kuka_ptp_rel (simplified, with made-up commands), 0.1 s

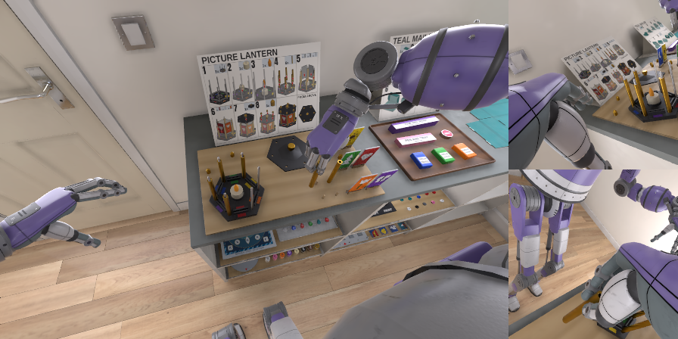R joints 106 78 -109 111 -55 71 88, 310 -270 1010, 0 2 -100, -39 92 2, 3, tips 15 36 124, 24 53 125, 5 55 125, -11 43 56. L joints 4 32 16 119 85 -72 -35, 366 207 993, 11 -45 -88, -67 62 -40, 96, tips 15 12 123, 21 -106 124, 4 -106 125, -13 -107 122. Torso joints 515. Base. Head -21 55. Camera 99 -25 1400, 54 -20 -82, -35 -94 0

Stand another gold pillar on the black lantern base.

R: PTP_REL {A1 0.41, A2 -2.47, A3 1.15, A4 1.32, A5 0.27, A6 -1.27, A7 3.72}
R: GRIP(0.0)
